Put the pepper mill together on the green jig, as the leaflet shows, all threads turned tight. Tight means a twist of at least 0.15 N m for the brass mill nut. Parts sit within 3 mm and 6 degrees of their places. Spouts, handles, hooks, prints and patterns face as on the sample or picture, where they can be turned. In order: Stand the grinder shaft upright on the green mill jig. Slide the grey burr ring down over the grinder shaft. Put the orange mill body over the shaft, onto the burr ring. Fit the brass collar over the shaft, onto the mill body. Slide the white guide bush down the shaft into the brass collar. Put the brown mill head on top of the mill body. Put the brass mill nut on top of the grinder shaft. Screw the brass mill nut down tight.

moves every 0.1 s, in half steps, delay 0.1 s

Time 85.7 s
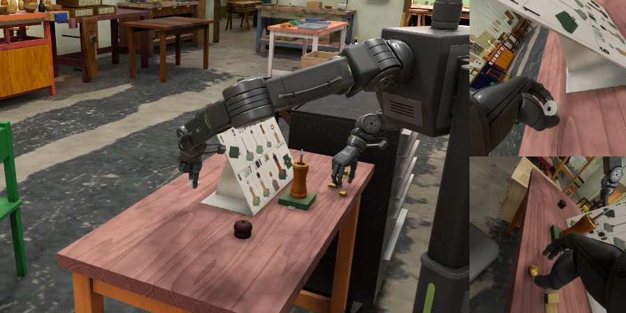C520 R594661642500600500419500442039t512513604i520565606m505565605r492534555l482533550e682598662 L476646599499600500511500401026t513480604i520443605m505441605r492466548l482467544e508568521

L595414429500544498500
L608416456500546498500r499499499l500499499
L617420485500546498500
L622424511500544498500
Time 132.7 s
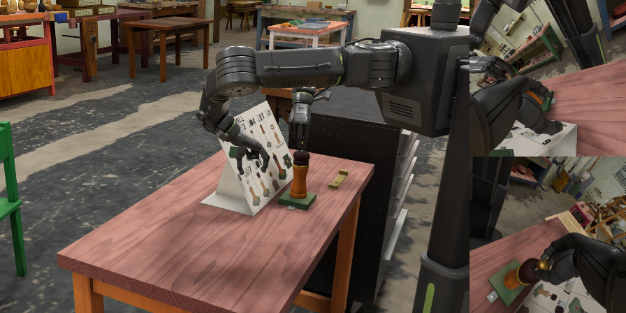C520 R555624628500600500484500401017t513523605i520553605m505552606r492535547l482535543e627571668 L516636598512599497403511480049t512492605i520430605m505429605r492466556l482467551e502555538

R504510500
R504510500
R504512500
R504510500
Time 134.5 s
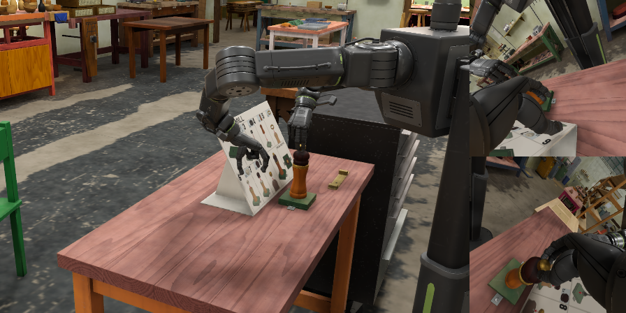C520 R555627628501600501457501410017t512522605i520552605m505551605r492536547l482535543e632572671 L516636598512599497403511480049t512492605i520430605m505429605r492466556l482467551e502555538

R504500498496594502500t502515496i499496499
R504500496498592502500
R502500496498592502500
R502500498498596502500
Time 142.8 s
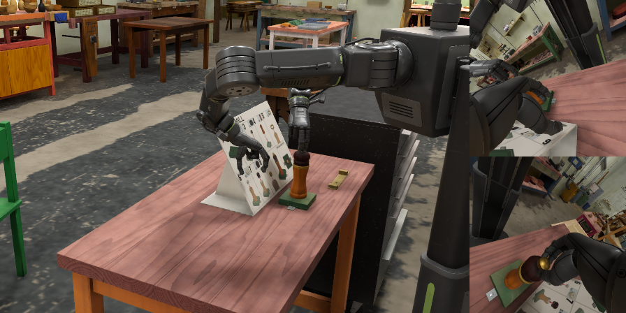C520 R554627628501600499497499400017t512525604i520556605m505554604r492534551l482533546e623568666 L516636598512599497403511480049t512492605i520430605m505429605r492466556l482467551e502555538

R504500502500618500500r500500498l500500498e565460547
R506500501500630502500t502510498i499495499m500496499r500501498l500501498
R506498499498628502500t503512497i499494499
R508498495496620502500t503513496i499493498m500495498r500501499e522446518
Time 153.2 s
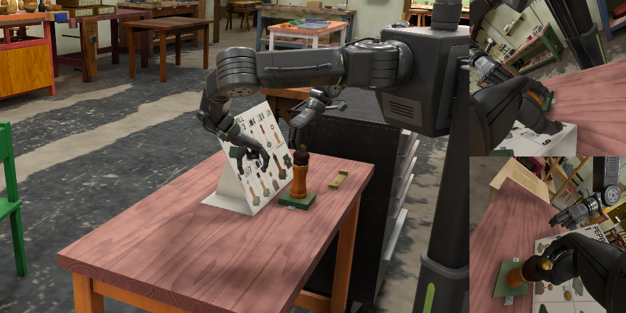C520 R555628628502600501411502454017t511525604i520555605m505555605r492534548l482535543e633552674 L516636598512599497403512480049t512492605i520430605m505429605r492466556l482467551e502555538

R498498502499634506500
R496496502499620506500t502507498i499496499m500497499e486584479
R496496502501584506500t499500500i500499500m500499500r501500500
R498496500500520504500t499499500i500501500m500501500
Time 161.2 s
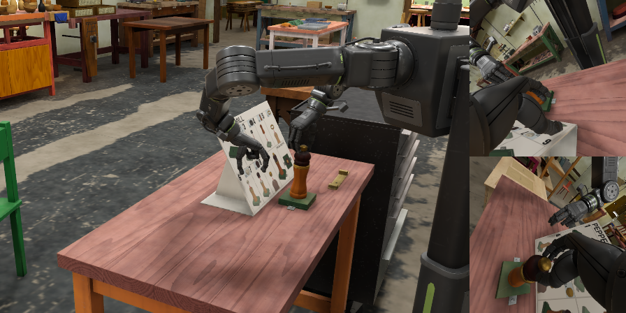C520 R555628628502600502423503437031t512518605i520561605m505561605r492533552l482533547e632554674 L516636598512599497403511480049t512492605i520430605m505429605r492466556l482467551e502555538

R502496500496372502500r500500502l500500501
R504496496494362501500t501501500i500499500r500501503l500500503e437562453
R503496494494384503500t501507500i500493500m500494500e431528453
R501496492494424503500t500511500i500489500m500488500
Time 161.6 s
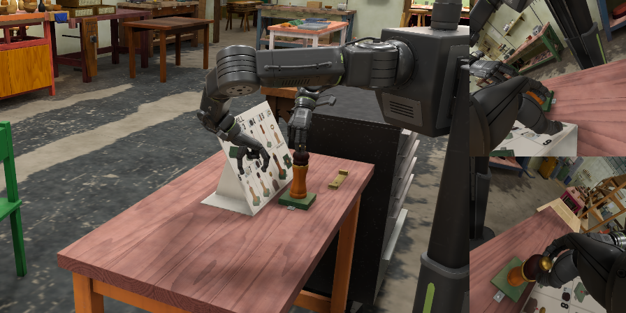C520 R555628629501600501481501402028t513519605i520559606m505560605r492534555l482533550e625565669 L516636598512599497403511480049t512492605i520430605m505429605r492466556l482467551e502555538

R502496496498462502500t500504499i500498499m500498499
Rt501508498i500497499m500498499r500500499l501500499
Rt501514496i499495498m500497498r500500497l501500498
Rt501514496i499493498m500494498
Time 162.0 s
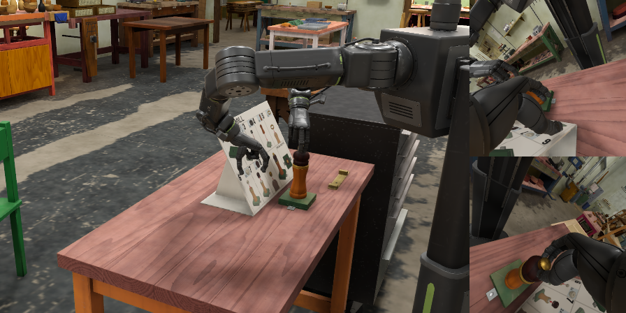C520 R555628628500600499498500400019t513525604i520556605m505556605r492534554l482533549e622565667 L516636598512599497403511480049t512492605i520430605m505429605r492466556l482467551e502555538

Ri499491498m500493498l500500498
Rr499500498l500500498
R504498498500510500500r499500498
R504498500500548500500t501513496r500500498l501500498
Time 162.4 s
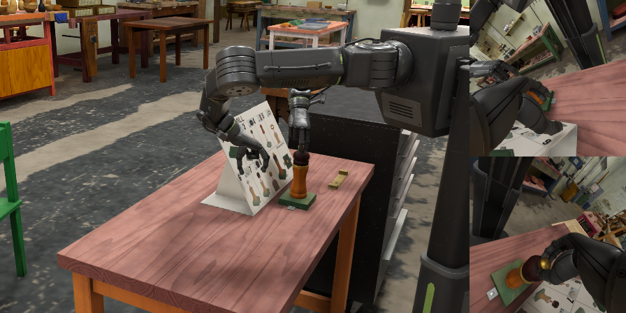C520 R554628628500600500498500400017t513525604i520555605m506555605r492534552l482533547e622565667 L516636598512599497403511480049t512492605i520430605m505429605r492466556l482467551e502555538

R504498502500590500500
R506498499500620500500r500500498l500500498e561454544
R506498497500628502500
R506498497498618502500
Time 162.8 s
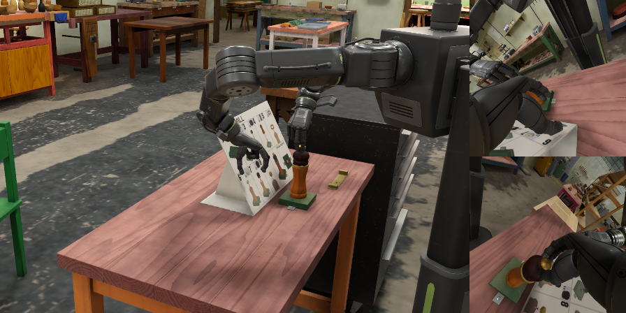C520 R555628629501600502452502412017t512525604i520554605m506555605r492534550l482533545e629562671 L516636598512599497403511480049t512492605i520430605m505429605r492466556l482467551e502555538

R506498495496604502500r500501498l500501499e500416504
R507498491494598503500e515486508 Le500502502
R507498491496604502500e527550511
R504498496498620502500e525594505
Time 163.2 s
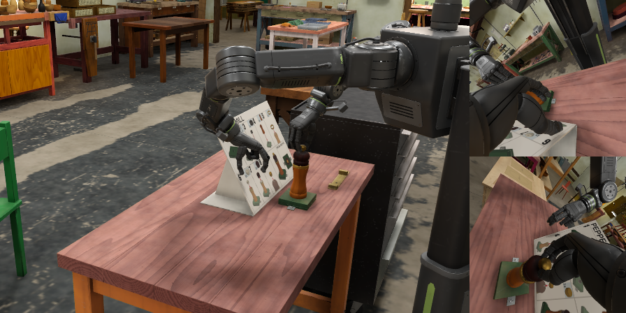C520 R555628628502600501411502454017t511525604i520554605m506555605r492535548l482534544e631549674 L516636598512599497403512480049t512492605i520430605m505429605r492466556l482467551e502555538

R500498502500634504500t504514496r500501499l500501499
R496496502501622506500t502507498i499497499m500497499r500501500
R496494502501584506500t500501500i500500501m500500501r500499500l500500501
R498496500500520504500t500499500i500501500m500501500r500499500l500499501e496508496
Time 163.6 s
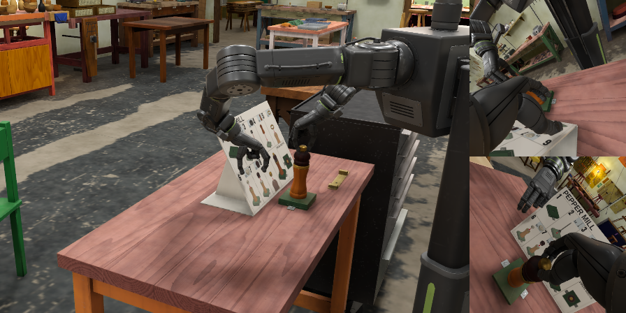C520 R555628628501600499402501517018t512524604i520555605m506555605r492535547l482535543e633564674 L516636598512599497403511480049t512492605i520430605m505429605r492466556l482467551e502555538

R502498502500450502500t500499500i500501500m500502500
R506500501500400500500t501498500i500502499m500502499
R508498503500378500500t500498500i500503500m500503500
R504496504498380502500t500495500i500505500m500504500r500500502l500500501
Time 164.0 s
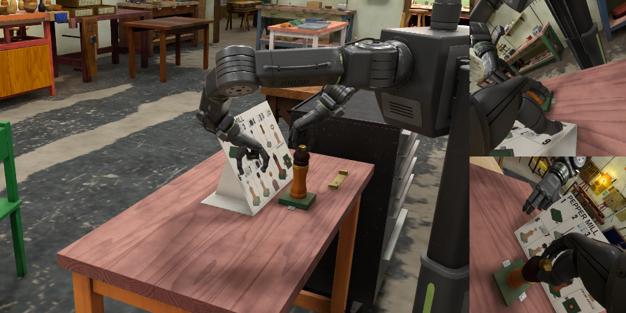C520 R555628627502600500400502493022t511522604i521556605m506558605r492534547l481534544e634562674 L516636598512599497403511480049t512492605i520430605m505429605r492466556l482467551e502554538

R497492506498394504500t501496500r500499505e479442494
R491492507498406504500r500499504l501499504e487504493
R492492505498400504500i499501500l501499504
R500496500498386502500r500500502
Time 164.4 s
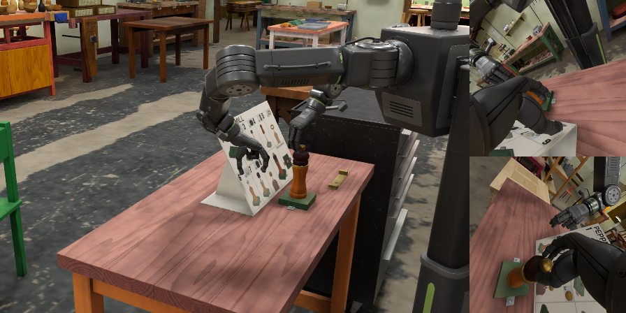C520 R555628628502600501422502438030t512518604i521561605m506561605r492533552l482533546e632551674 L516636598512599497403511480049t512492605i520430605m505429605r492466556l482467551e502554538

R504496498496370502500l500500502
R504496496494364503500t500502500i500497500m500498500r500500503l500500502e430552451
R501496494494394503500t500508500i500492500m500492500
R501496494496434500500t500507500m500493500
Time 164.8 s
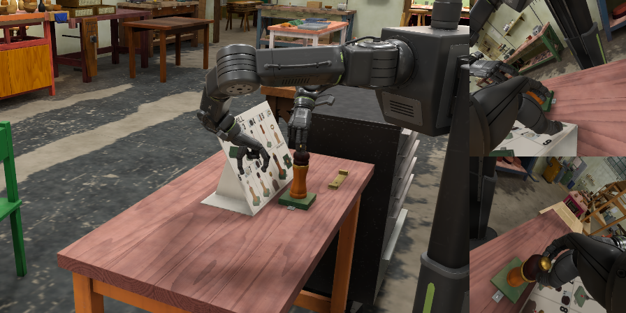C520 R555628629501600501479501402029t512519604i520560606m506560605r492533554l482533550e627564670 L516636598512599497403511480049t512492605i520430605m505429605r492466556l482467551e502554538

Rt501506499i500497499m499498499r500501500
Rt501510497i499496498m499497498r500501498l500500498
Rt501515496i499493498m499495498r500500497l501500498
Rt501513496
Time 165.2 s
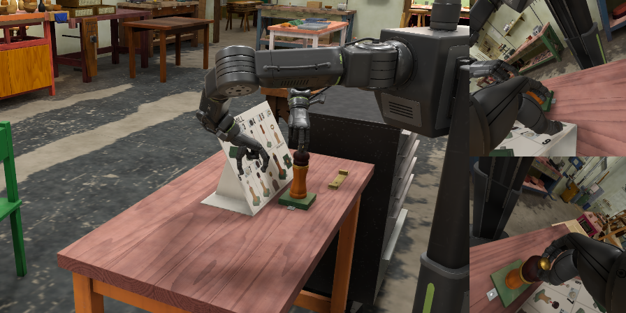C520 R555628628501600499498500400019t513525604i520556605m505556604r492534554l482533549e622565667 L516636598512599497403511480049t512492605i520430605m505429605r492466556l482467551e502554538

Ri499492498m500494498r500500498l501500498
Rt501512496i499491497m500494498r500500498
R502498500500516502500r500500498l500500498
R504498500500552502500t500513496r500500498l500500498
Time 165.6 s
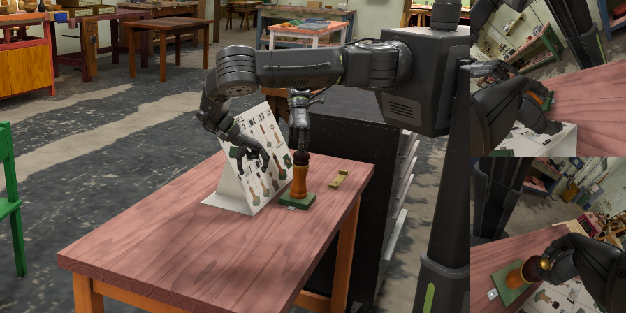C520 R554628628501600500497500400017t513525604i520555605m505554604r492534551l483533547e622565667 L516636598512599497403511480049t512492605i520430605m505429605r492466556l482467551e502555538

R504498500500584502500e554478538
R506498499500604500500i499493498r499500498l500500498
R506498499498610500500e540432532
R504498498498608502500t504514496r500501498l500501499e522414520
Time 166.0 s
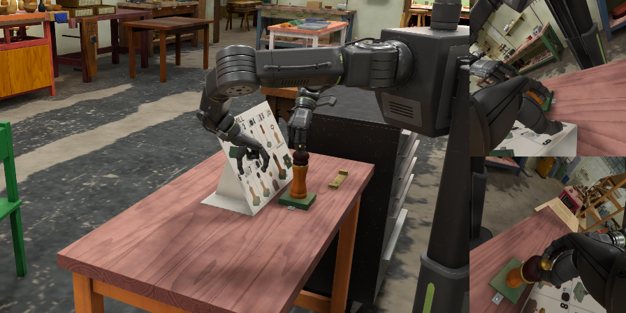C520 R555628628501600501456501410017t510525604i520554605m505555604r492534549l482533545e628562671 L516636598512599497403511480049t512492605i520430605m505429605r492466556l482467551e502554538

R506498497498604502500e507424509
R508498495496598500500e513464507 Le499496508
R507498493494596501500e519518508 Le500504502
R505498493496600502500r499501499l500501499
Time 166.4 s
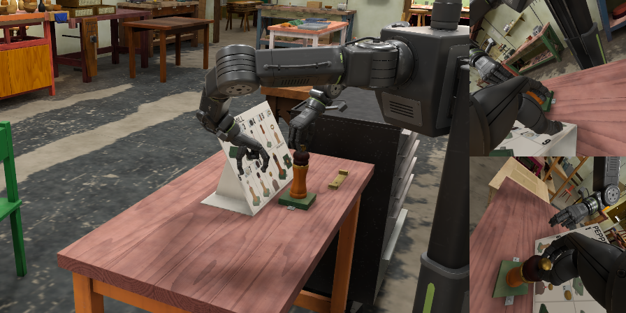C520 R555628628502600501414502449017t511525604i520554605m505554604r492534548l482534544e631550674 L516636598512599497403512480049t512492605i520430605m505429605r492466556l482467551e502554538

R500498498498608504500
R498498500500616504500e497584488
R496496502501610506500t502508498i499496499m500497499
R498496500502578504500t500501500i500499500m500499500
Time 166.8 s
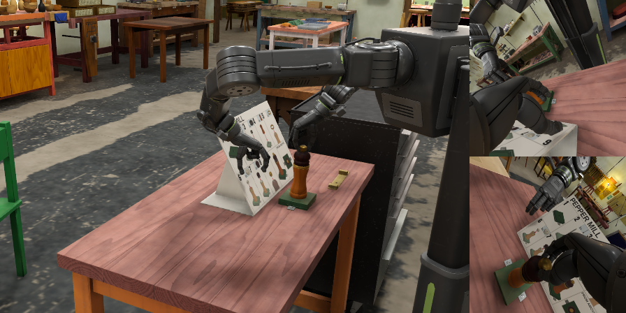C520 R555628628501600499401501511017t511525604i520555605m505554604r491535547l482535543e633563674 L516636598512599497403511480049t512492605i520430605m505429605r492466556l482467551e502555538

R500496500502528502500t500499500i500501500m500501500
R502498502502460500500t500499500i500502500m500501500
R504500502500408500500t501499500i500502500m500502500r501500500e520440520
R506500501500380500500t501498500i500503500m500503500
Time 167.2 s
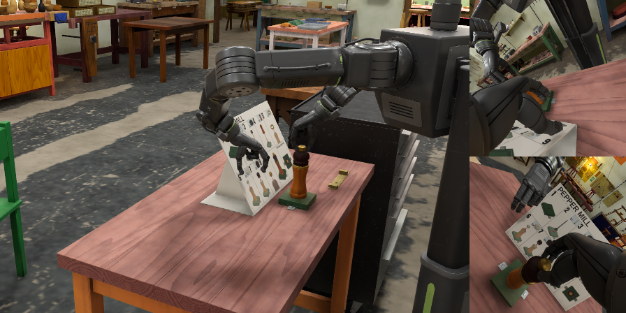C520 R555628627501600500401501513021t511523604i520556605m505556605r491535547l482535543e633565673 L516636598512599497403511480049t512492605i520430605m505429605r492466556l482467551e502555538

R504496502498378500500t500496500i500503500m500504500
R499492506498392504500m500502500r500499501l500499501e479432496
R493490507499404506500t500498500m500501500r500499502e489494495
R493492507498402504500t501498500i500501500m500501500r499499505l500499504
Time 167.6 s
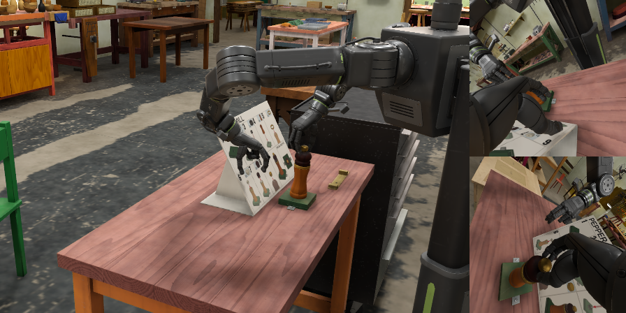C520 R556628628502600501413502451027t511519604i520559605m505559605r492535547l482534543e632551674 L516636598512599497403511480049t512492605i520430605m505429605r492466556l482467551e502555538

R498496502498388502500
R502498500496372502500
R504496496494362501500t501501500r500500504l501499504e437562453
R503496494494386501500t501507500i500494500m501494500r500500504
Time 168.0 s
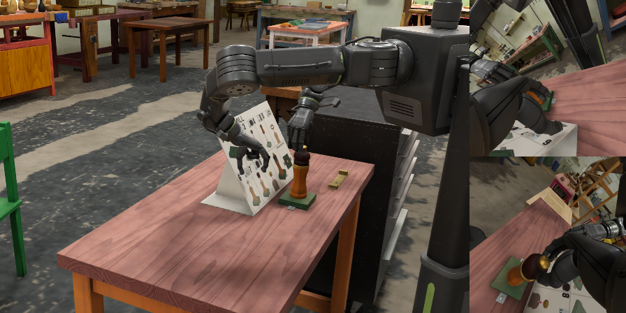C520 R555628629501600502457502410030t512518604i520560605m505560605r491534552l482534547e630561672 L516636598512599497403511480049t512492605i520430605m505429605r492466556l482467551e502554538

R501494494496428502500t501511500i500489500m501489500
R502496496498464502500t500504500i499498500m500499500r500500501
Rt500508498i499498499m500499499r500500498l500500498
R506498499500496500500t501514495i498496498m499497498
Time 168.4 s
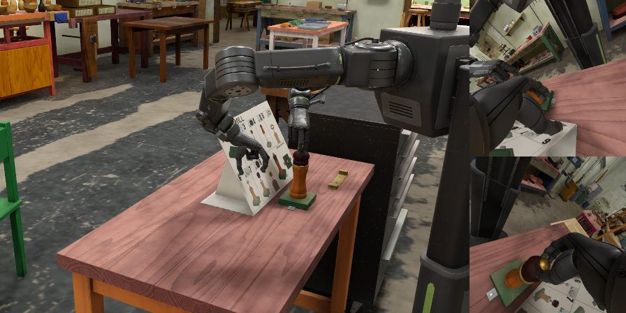C520 R554628628500600500497500400020t513523605i520556606m505556605r492534555l482533550e622565667 L516636598512599497403512480049t512492605i520430605m505429605r492466556l482467551e502555538

Rt501513496i499493498m500495498r500500497l501500498
Ri499491498m500493498l501500498
Rr500500498
Rr500500498l500500498
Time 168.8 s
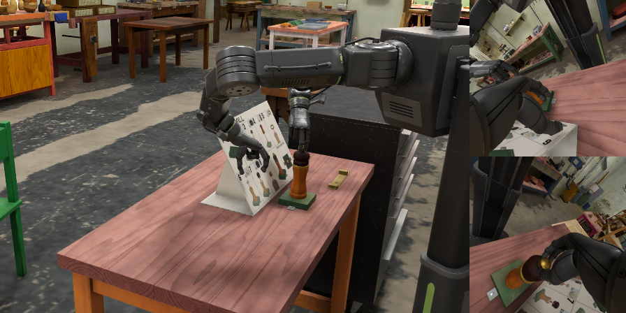C520 R555628628500600500498500400017t513526604i520556605m505555605r492534552l483533547e622565667 L516636598512599497403511480049t512492605i520430605m505429605r492466556l482467551e502555538

R504498500t500512496r500500498l500500498
R504498502500532500500e520488516
R504500502500576500500i499493498r500500498l500501498
R504500502500612500500e561454546
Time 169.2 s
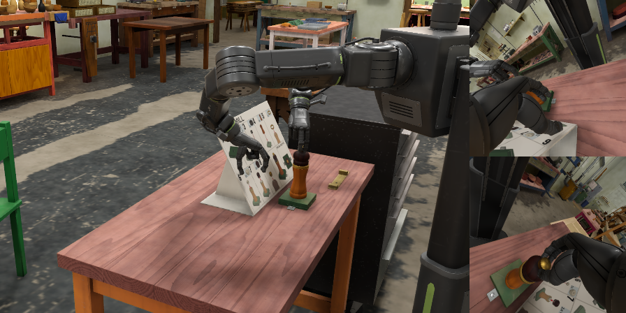C520 R555628628501600500490500401017t512525604i520555605m505555605r492534550l482533545e623565667 L516636598512599497403511480049t512492605i520430605m505429605r492466556l482467551e502555538

R506500499500628502500
R506498499498624502500t503513496r500501498l500501499e531412525
R506498495496612502500e518432514
R507498493496606502500e528498513 Le500504502
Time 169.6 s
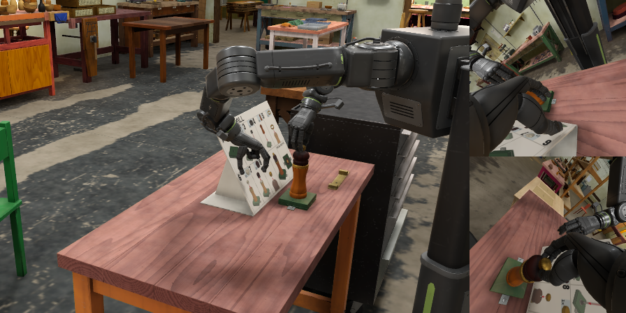C520 R555628629501600502430502429017t511525604i520554605m505555605r492534548l482534544e630555673 L516636598512599497403511480049t512492605i520430605m505429605r492466556l482467551e502555538

R507498491496610502500e536560512
R504498496498624504500e526592503
R498498500501636506500t504513496r500501499l500501499
R496496502501626506500t502507498i499497499m500497499r500501500e480570478
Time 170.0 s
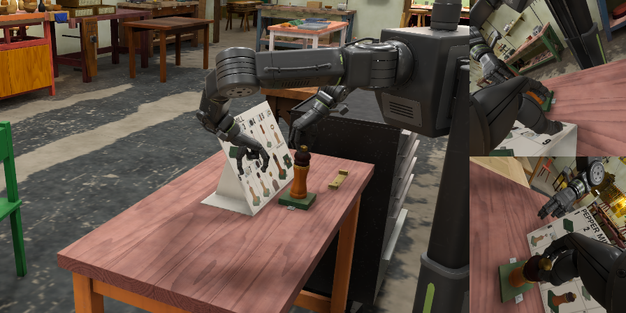C520 R556628628503600500402503482017t511525604i520554605m505555604r492534547l482534543e635558675 L516636598512599497403511480049t512492605i520430605m505429605r492466556l482467551e502555538

R496494500501588506500t500501500i500499500m500499500r500499500l500500501
R498496500500528504500t500499500i500501500m500501500r500499500l500499501
R500498502500456502500t500499500i500502500m500502500e511472511
R504500502500404500500t500499500i500503500m500502500
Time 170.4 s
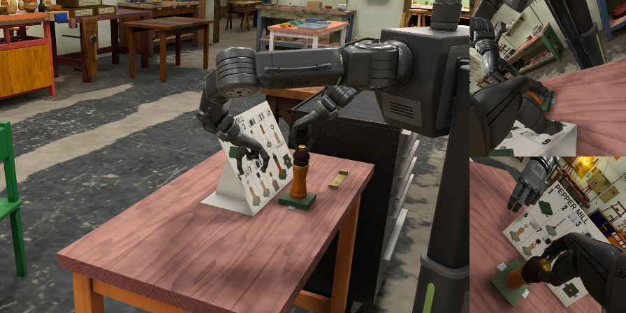C520 R555628627500600500403500523020t511523604i520555605m505556605r492534547l481534544e632567672 L516636598512599497403512480049t512492605i520430605m505429605r492466556l482467551e502555538

R506498503500380500500t500498500i500503500m500503500
R504496504498380500500t500497500i500503500m500503500
R499492506498392504500e477434494
R493492507499402506500r500500501l501500501e489500495
